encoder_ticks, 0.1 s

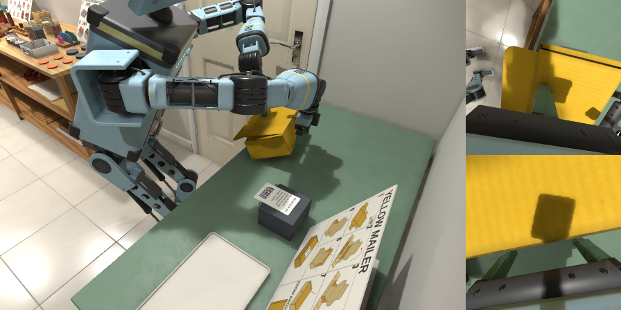R joints 119 4 -111 61 -78 74 74, 592 -24 68, 0 -1 -100, 33 94 -1, 110. L joints 130 29 -114 123 -109 65 -10, 447 80 106, 30 -10 -95, 89 -32 31, 0. Torso joints 403. Base. Camera 438 -924 715, -9 77 -64, 99 11 0
3407,2095,788,2746,1165,2886,2893,110,3532,2377,750,3451,810,2786,1932,0,403,0,0,2048

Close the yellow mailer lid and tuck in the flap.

3410,2097,789,2748,1166,2887,2891,110,3529,2387,730,3495,823,2791,1955,0,402,0,0,2048
